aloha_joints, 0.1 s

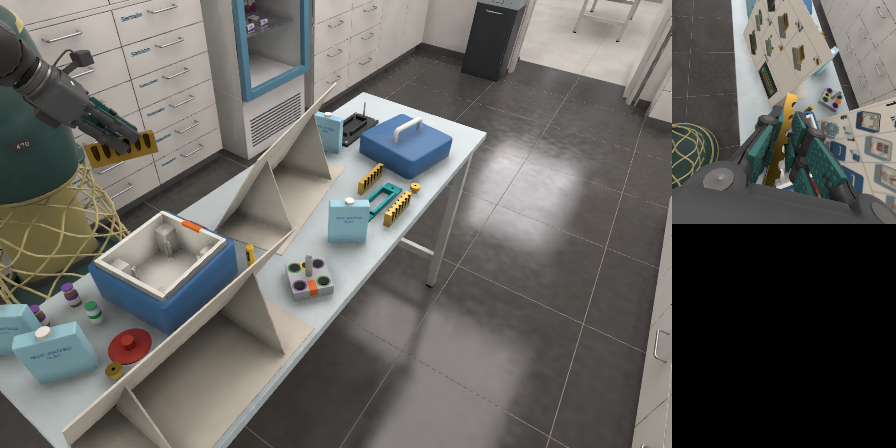R joints 163 -10 7 98 49 -56 91, 738 52 1158, 17 57 -80, 96 -29 0, 14. Torso joints 498. Base. Camera 1484 -240 1589, -46 58 -67, 76 65 4
[2.844, -0.167, 0.122, 1.717, 0.860, -0.969, 1.590, 0.12, 0.498, 0.000, 0.000, 0.000]

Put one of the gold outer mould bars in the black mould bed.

[2.843, -0.168, 0.121, 1.714, 0.859, -0.972, 1.593, 0.00, 0.499, 0.008, 0.000, 0.027]
